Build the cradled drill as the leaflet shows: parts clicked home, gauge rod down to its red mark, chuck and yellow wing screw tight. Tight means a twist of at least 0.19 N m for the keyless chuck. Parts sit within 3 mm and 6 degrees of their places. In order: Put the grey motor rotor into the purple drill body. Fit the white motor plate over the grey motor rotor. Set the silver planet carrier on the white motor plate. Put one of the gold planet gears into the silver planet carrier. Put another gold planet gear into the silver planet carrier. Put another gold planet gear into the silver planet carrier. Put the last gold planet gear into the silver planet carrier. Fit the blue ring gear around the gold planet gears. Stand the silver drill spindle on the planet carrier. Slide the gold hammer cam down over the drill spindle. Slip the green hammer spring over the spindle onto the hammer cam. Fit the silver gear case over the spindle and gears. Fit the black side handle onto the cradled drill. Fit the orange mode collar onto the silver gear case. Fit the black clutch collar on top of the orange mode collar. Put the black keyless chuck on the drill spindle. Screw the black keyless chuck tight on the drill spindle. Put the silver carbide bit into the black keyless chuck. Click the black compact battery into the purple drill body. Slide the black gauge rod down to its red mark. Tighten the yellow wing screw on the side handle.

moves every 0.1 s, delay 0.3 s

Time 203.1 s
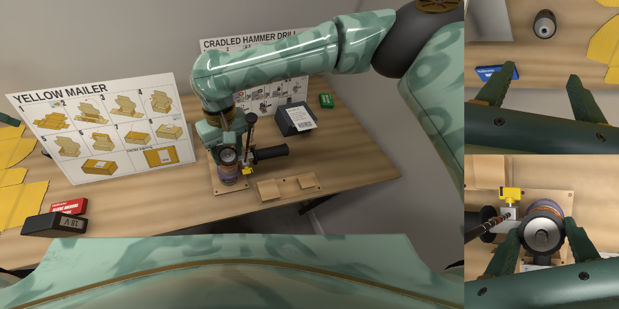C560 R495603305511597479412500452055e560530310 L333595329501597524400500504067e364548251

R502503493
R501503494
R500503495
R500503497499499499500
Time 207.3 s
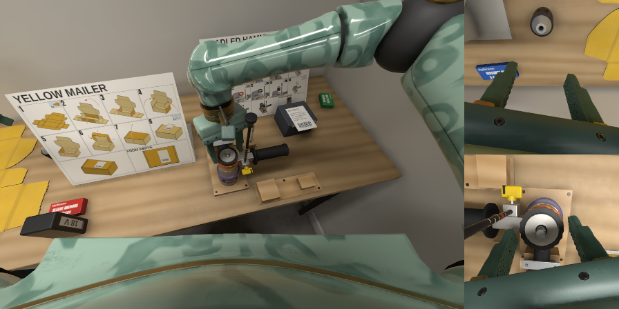C560 R495597306511597479413500451065e560525310 L330592328502596527400500508060e363547250

R520479523500511500500 L515542510505494499500
R518482515500516500500 L513538511505492500500
R515485509500518500500 L509529507504494500500
R513487506500518500500 L505519503
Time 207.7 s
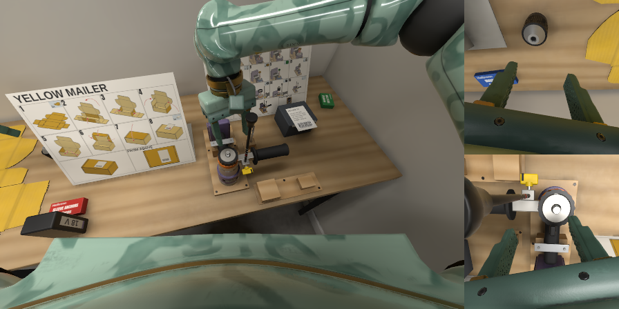C560 R500587315510597479410500457065e566519308 L331607328504594533401500511060e363550246

R513489504500519500500 L501509500
R513489503500519500500 L500502500
R513488502500518500500
R515487500500518500500
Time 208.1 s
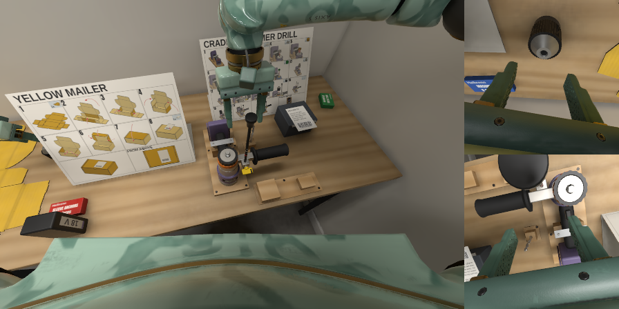C560 R507581319504597477402499482065e574514306 L334618330501593537400500504060e363553246

R520485499500518500500
R525484497500515500500
R530485493499505500500
R533486490499494500500
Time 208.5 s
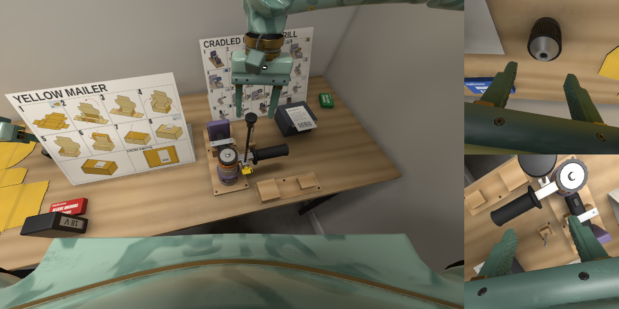C560 R513576320497597477401500510065e582509302 L333618330501593537400500504060e363554246

R530491489500486499500
R524496490500482499500
R519500491500481499500
R518503491500481499500
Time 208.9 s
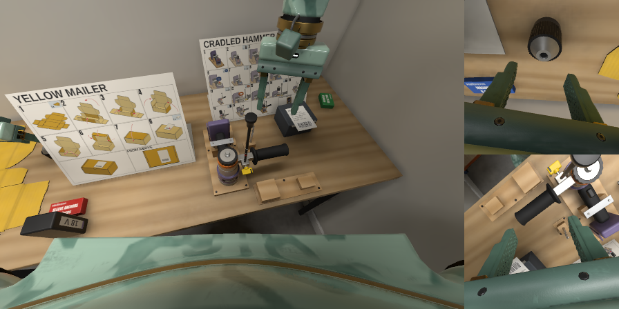C560 R526569317496597477401499513065e594507296 L333618330501593537400500504060e363554246

R517505491500481500500
R516507492499481500500
R515511492499481499500
R516515491500482499500
